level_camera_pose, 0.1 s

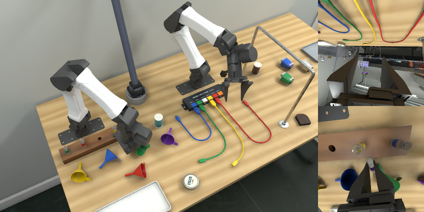R -157 1042 637, -7 99 12, 82 -1 57, 14. L 320 953 782, 7 65 -76, 100 -5 6, 64. Camera 1076, 0 79 61, 100 0 0
R461761409493599512582499557014 L580738445507565424600495506064

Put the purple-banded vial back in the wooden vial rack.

R462757409494599511581498559013 L576736444504564423600496502059
